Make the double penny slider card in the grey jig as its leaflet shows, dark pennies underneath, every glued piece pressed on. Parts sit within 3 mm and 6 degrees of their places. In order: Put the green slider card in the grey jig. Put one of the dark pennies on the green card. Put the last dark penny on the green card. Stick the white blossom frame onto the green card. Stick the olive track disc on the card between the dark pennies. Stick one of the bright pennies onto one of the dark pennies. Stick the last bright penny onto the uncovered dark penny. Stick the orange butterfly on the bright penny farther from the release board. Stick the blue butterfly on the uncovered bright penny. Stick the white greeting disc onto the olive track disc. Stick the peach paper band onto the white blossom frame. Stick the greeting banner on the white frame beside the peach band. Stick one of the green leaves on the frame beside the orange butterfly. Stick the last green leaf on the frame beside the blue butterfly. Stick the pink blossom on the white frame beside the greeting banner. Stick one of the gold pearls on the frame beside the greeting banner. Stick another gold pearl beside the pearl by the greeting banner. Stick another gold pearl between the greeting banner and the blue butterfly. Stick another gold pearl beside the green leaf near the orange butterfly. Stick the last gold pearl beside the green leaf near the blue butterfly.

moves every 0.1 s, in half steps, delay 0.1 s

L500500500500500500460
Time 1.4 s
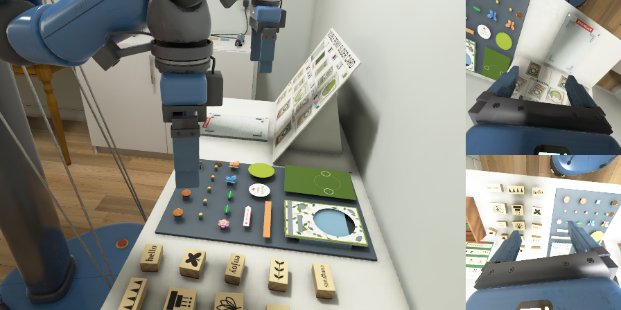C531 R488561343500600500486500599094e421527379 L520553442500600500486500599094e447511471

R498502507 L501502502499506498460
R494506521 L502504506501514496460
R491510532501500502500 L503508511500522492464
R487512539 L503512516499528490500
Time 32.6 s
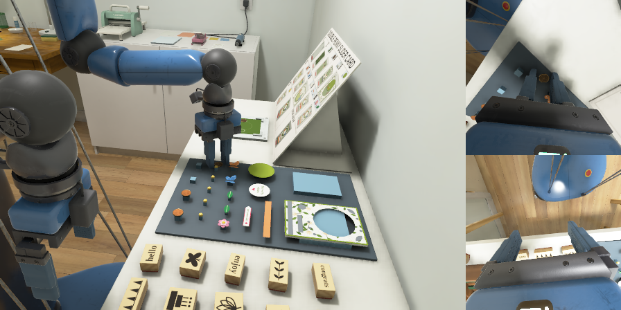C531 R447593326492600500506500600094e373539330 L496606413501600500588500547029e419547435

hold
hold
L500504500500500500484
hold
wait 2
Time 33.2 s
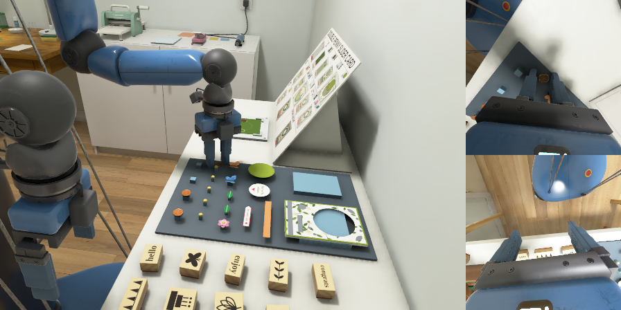C531 R447593326492600500506500600094e373539330 L496606413500600500588500547020e419547435

hold
hold
L500504500500500500493
L500504500500500500504
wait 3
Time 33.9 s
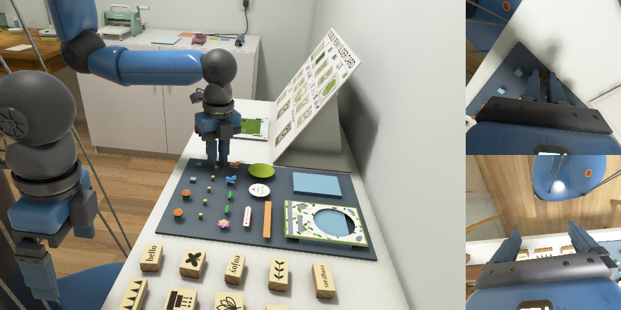C531 R447593326492600500506500600094e373539330 L496606413500600500588500547019e419547435

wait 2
L500480504500496500500
L504454512500492500500
L510438527500482500500
L513438541501472502500
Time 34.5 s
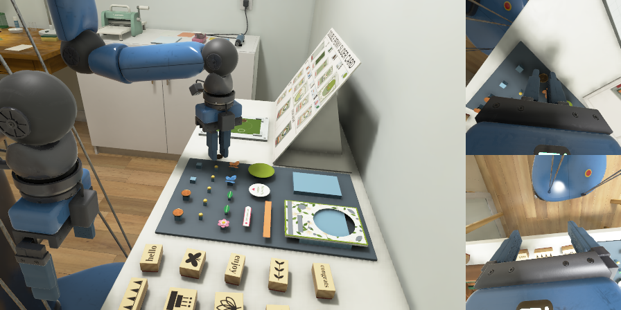C531 R448593326492600501506500600094e373539330 L497597416500600500585500553019e420547435

L516448552501468502500
L518462556501466502500
L517474559500464500500
L517482559500466500500
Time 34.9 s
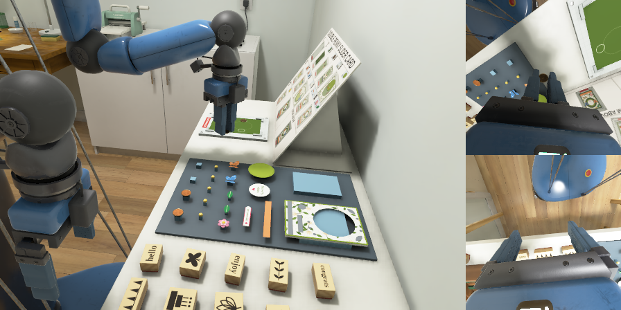C531 R448593326492600501506500600094e373539330 L501588429500600499568501573019e423547435

L519488558503466501500
L519494558503466501500
L519502558500466500500
L519510558500466500500
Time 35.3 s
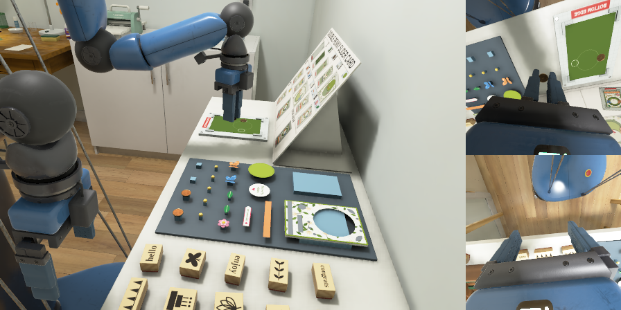C531 R448593326492600501506500600094e373539330 L505587441499600499546501589019e428546437

L520520559502466499500
L517530559502466499500
L517542554502468499500
L515550546502472499500
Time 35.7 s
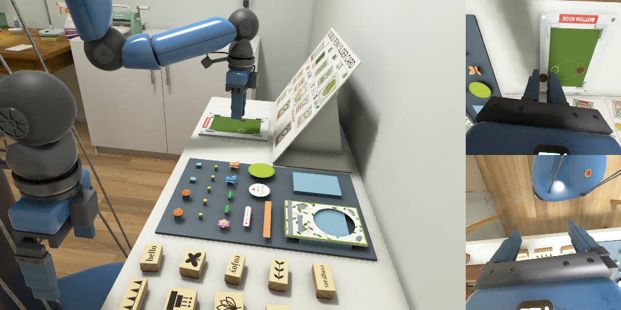C531 R448593326492600501506500600094e373539330 L509594454499600500522500598019e432545439

L510548531502482499500
L506540515501492497500
L503530505
L500522500500498500500
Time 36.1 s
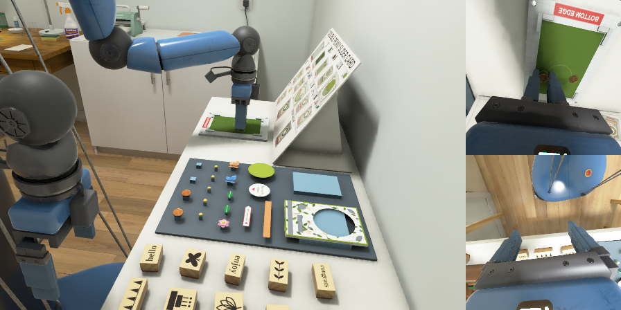C531 R448593326492600500506500600094e373539330 L511603459500600500513500599019e433545440

L499514498
L499508498
hold
hold
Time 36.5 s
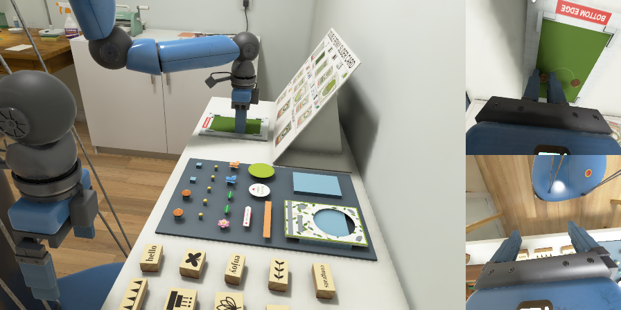C531 R447593326492600500506500600094e373539330 L511605459500600500512500599019e433545440

L500502500
L503502501
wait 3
L500502500500500500510
L500502500500500500507
hold
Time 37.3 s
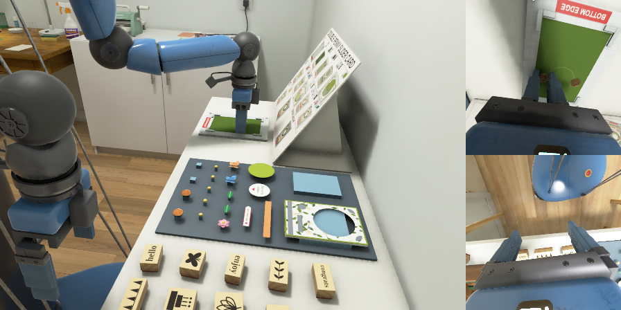C531 R447593326492600501506500600094e373539330 L511605459500600500512500599019e433545440

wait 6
L499504498
hold
hold
L499504498500502500487
hold
hold
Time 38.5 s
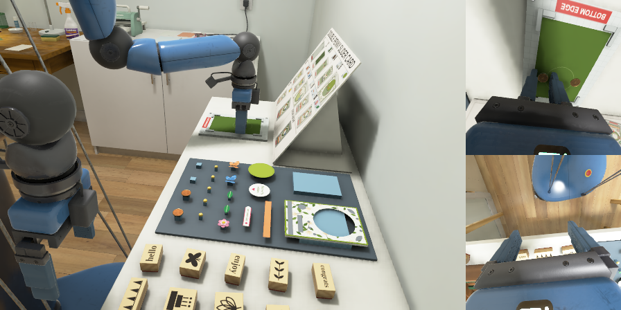C531 R447593326492600500506500600094e373539330 L511605459500600500513500599026e433545440

hold
hold
hold
hold
L500504500500500500493
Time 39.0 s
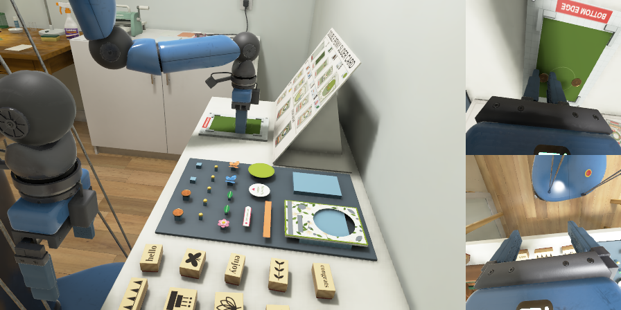C531 R447593326492600501506500600094e373539330 L511605459500600500513500599019e433545440

L500504500500500500504
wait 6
L498476496500506500500
L495448491500514500500
L490436481501524497500
L484438470501534497500
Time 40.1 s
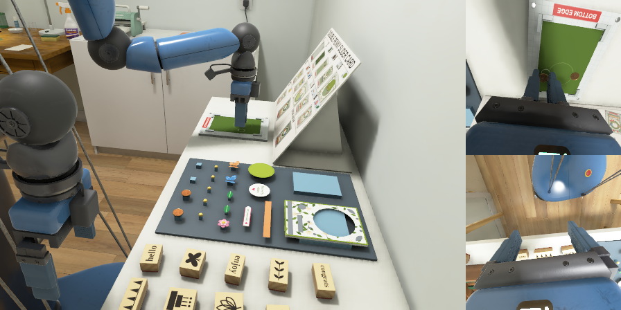C531 R448593326491600500506500600094e373539330 L510596456502600501523499597019e431545439

L480450463501538497500
L478462459500538500500
L478470458500538500500
L478478458500538500500
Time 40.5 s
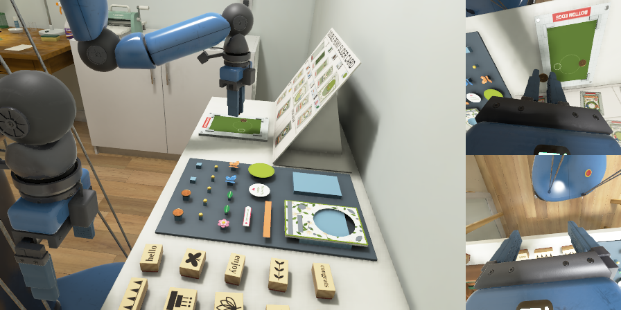C531 R447593326492600500506500600094e373539330 L505586447503600501551498586019e426546437

L480484458500538500500
L478488458500538500500
L478490458499538498500
L478494458500538500500
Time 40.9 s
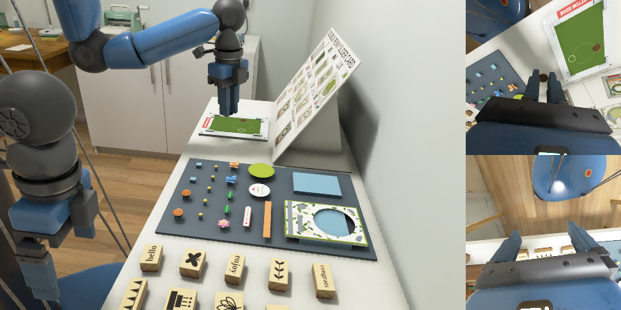C531 R448593326492600500506500600094e373539330 L500583438504600500574497568019e421547436

L479498457500538500500
L479500457500536500500
L478502458500536500500
L478504458500538500500
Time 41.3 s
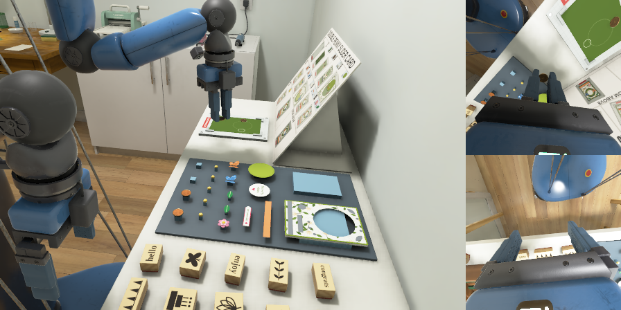C531 R448593326492600500506500600094e373539330 L496583428504600500590497544019e417547436

L477510456501538502500
L477514456501538502500
L475522457499538503500
L474530455499538503500
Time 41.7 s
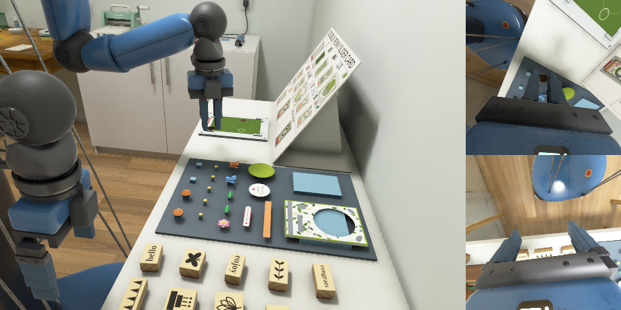C531 R448593326492600500506500600094e373539330 L490587419502600500599498515019e413547437

L477540456501536502500
L478550459501534502500
L483552473499526503500
L491546487498514501500
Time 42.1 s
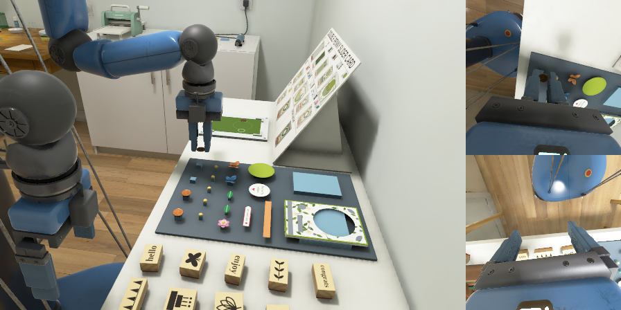C531 R447593326492600500506500600094e373539330 L486597410500600500600500490019e411547438

L497534495500506500500
L499522498500502500500
L500512500
L500508500
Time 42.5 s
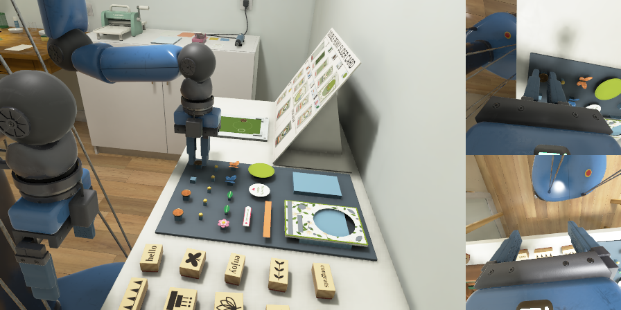C531 R448593326492600500506500600094e373539330 L485603409500600500599500487019e411547438

hold
hold
L500502500500500500510
hold
hold
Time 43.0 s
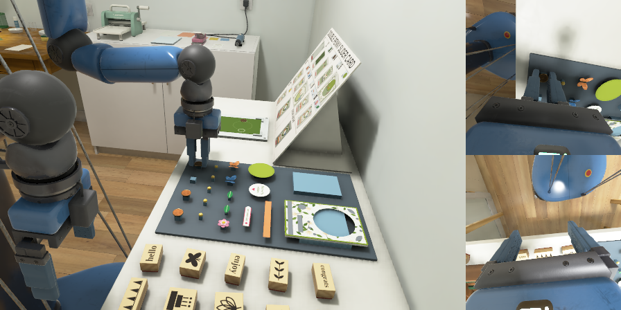C531 R447593326492600500506500600094e373539330 L485603409500600500599500487019e410547438

hold
L500500500498500501500
L500498500488500502500
L499498498477500503500
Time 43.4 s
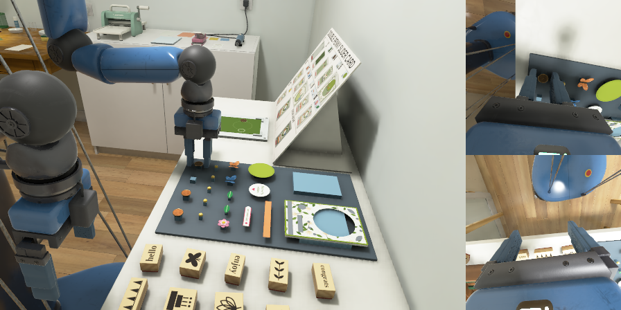C531 R448593326492600501506500600094e373539330 L485603409499600496599500487029e410547438

L499498498471500504500
L501498497466500504500
L498498496463500504500
L498498496463500504500
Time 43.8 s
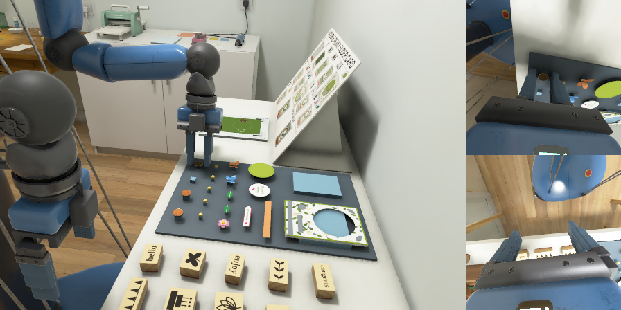C531 R448593326492600500506500600094e373539330 L485603409496596471599500487029e408546437

L499498498464500505500
L501498497464500505500
L501500497464500505500
L499500498464500505500
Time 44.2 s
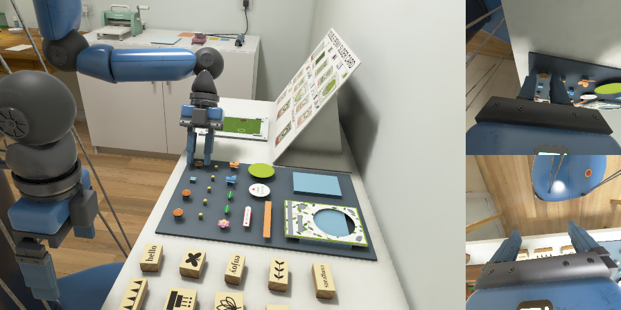C531 R448593326492600501506500600094e373539330 L485603408493584445599500487029e410547436

L499500498466500504500
L500500500472500503500
L500500500485500501500
hold
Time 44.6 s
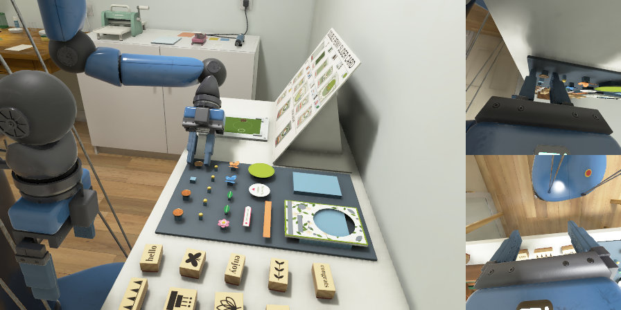C531 R448593326492600500506500600094e373539330 L485603408491571430599500487029e413547435

hold
L500500500
hold
hold
L500500500500500500484
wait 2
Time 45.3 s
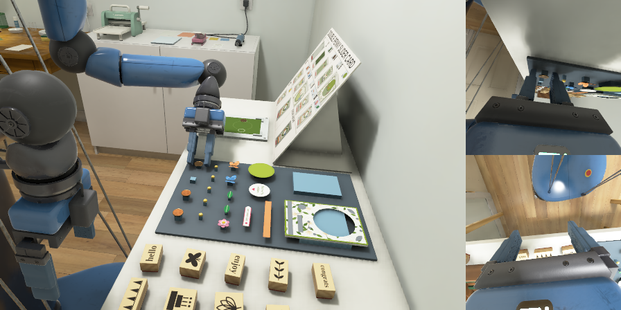C531 R448593326492600500506500600094e373539330 L485603408491571430599500487029e413547435

hold
hold
hold
L500500500500500500493
L500500500500500500504
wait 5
L503474505506500499500
L507448512514500497500
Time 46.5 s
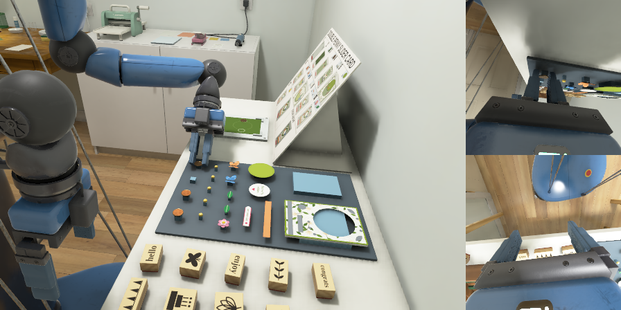C531 R448593326492600500506500600094e373539330 L485602408491571430599500487019e412547435

L509444522522500495500
L515450533530500493500
L520460537535500493500
L521468539536500495500
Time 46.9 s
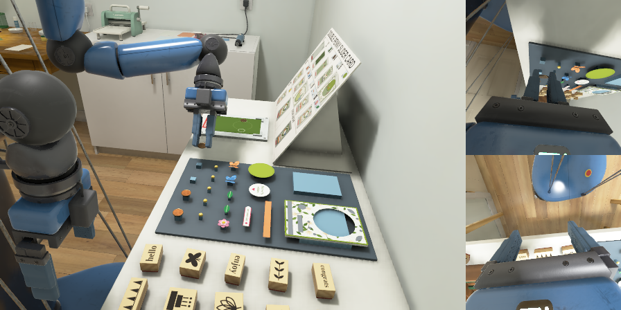C531 R447593326492600500506500600094e373539330 L488590414495584446599497487019e412547435

L521476539536498495500
L520480537536498492500
L520484537536500492500
L518484538536500495500
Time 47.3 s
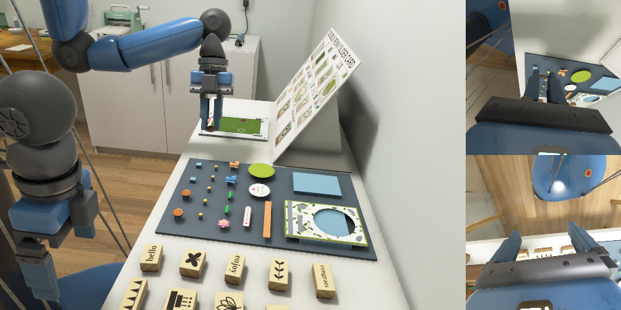C531 R448593326492600500506500600094e373539330 L492585423500596471599496488019e415547436

L517486536536498495500
L519488535537498494500
L519492535538498496500
L516492535537498496500
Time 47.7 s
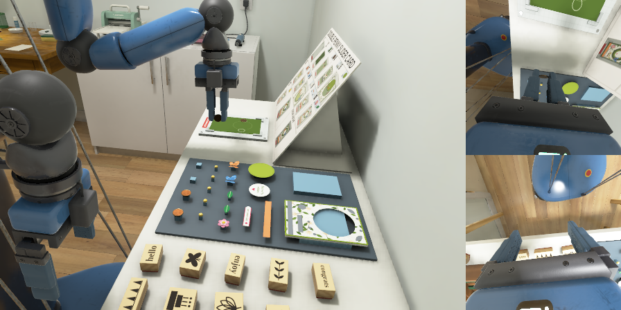C531 R448593326492600500506500600094e373539330 L497582431505600499599495487019e418547436

L517494536536498495500
L519494535536498495500
L517496536536498495500
L517500536537500496500
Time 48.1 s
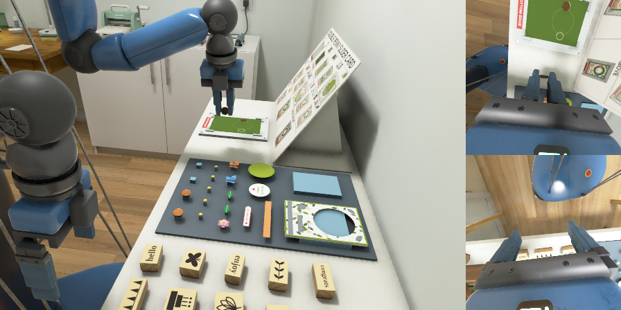C531 R448593326492600500506500600094e373539330 L500581439508596526599495488019e420547435

L518502538537500496500
L518504538538498496500
L519506540538498496500
L519510540537500496500
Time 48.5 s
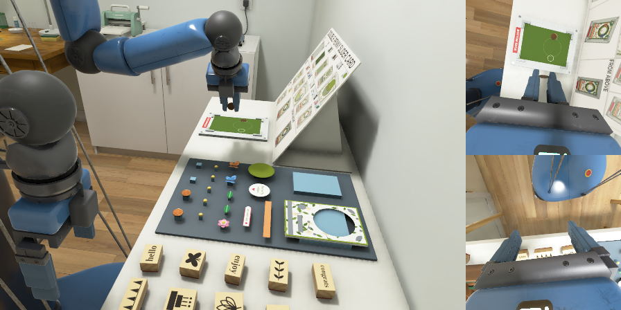C531 R448593326492600500506500600094e373539330 L504582447510584553599496488019e423547434

L519516540535500497500
L517520541537498496500
L517526541537498496500
L517532541537500496500
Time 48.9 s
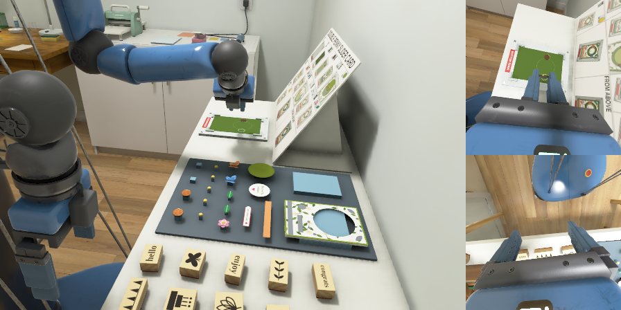C531 R448593326492600500506500600094e373539330 L509586457511566574599498488019e426546433

L516542539535502497500
L514550535531500499500
L509548525522500499500
L506540511511500499500
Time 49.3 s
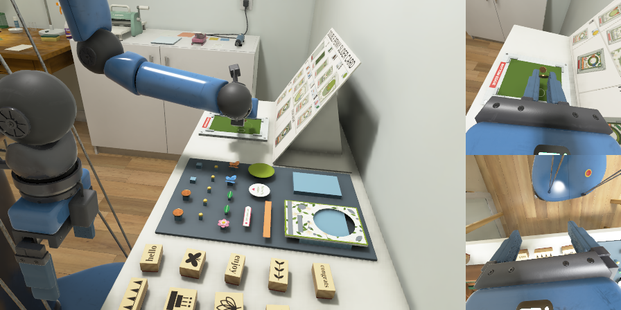C531 R448593326492600500506500600094e373539330 L512596465511545589599500488019e432545432

L502528504
L498518501500500500500
L498510501
L500504500
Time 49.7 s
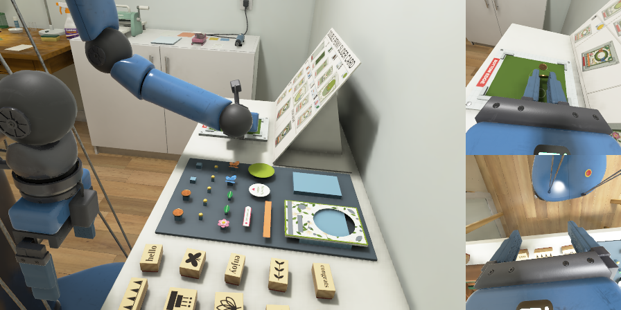C531 R448593326492600500506500600094e373539330 L512602466511542590599500487019e435545431

L500502500
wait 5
L500502500500500500510
L500502500500500500503
hold
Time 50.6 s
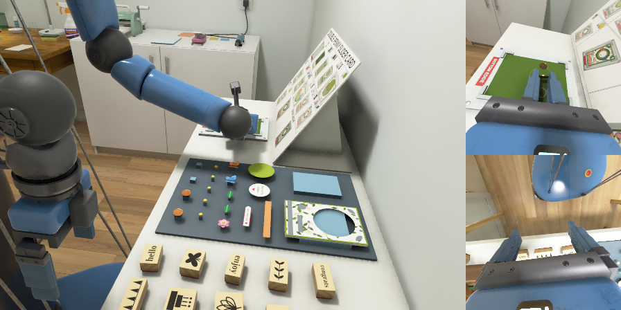C531 R447593326492600501506500600094e373539330 L512602466512542590599500487019e435545431

L500502500498500501500
hold
hold
hold
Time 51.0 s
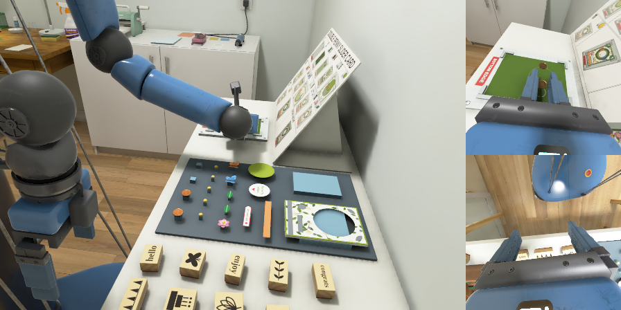C531 R447593326492600501506500600094e373539330 L512602466512542590599500487022e435545431

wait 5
L498500496
L499500494
L500502496
L501504497
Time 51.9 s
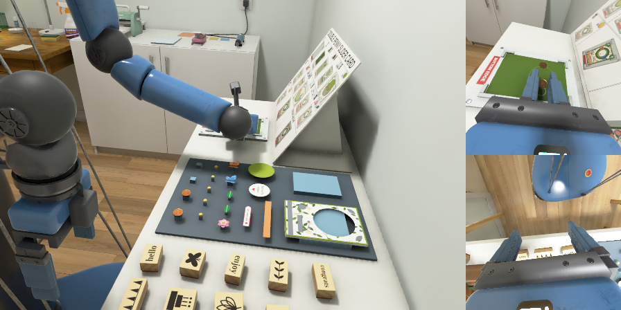C531 R447593326492600500506500600094e373539330 L512602465511542590599500487022e435545431

hold
hold
hold
L498504501498500501491
hold
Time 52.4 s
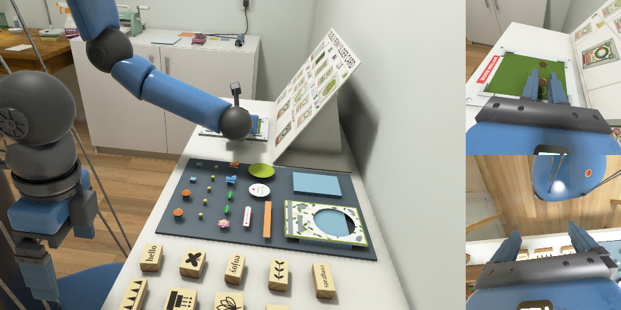C531 R447593326492600501506500600094e373539330 L512602465511542590599500487022e435545431

hold
hold
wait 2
L500500500496500500500
L500494500489500501500
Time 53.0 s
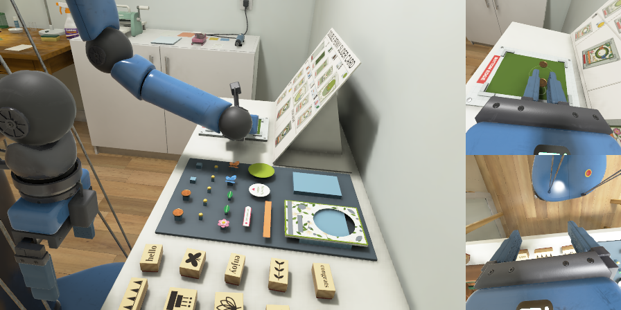C531 R447593326492600501506500600094e373539330 L512602465511543590599500487019e435545431

L501490502479500502500
L499490503469500505500
L498492501464500505500
L498496501463500504500
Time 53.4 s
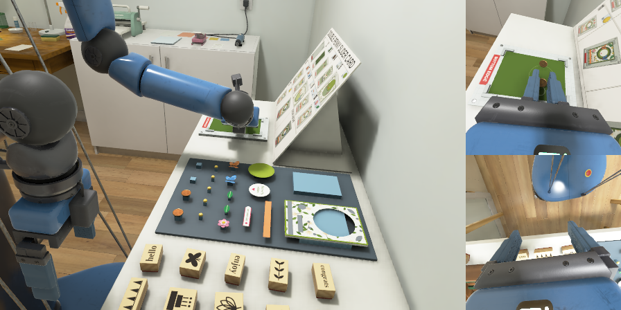C531 R448593326492600501506500600094e373539330 L512600465510559580599500487019e430546433

L501498502464500505500
L501498502464500505500
L501498502463500504500
L498500501464500505500
